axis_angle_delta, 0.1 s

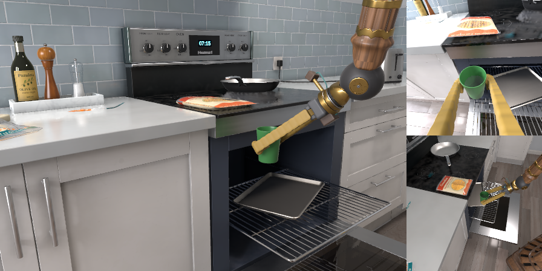R 719 341 316, 44 65 -62, 82 -57 -1, 73. Camera -234 379 575, 96 16 -24, 16 -99 -3

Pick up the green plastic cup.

position: 4.0 -2.3 -3.8; rotation: -0.18 -0.11 -0.98 3.0; gripper: 6.1
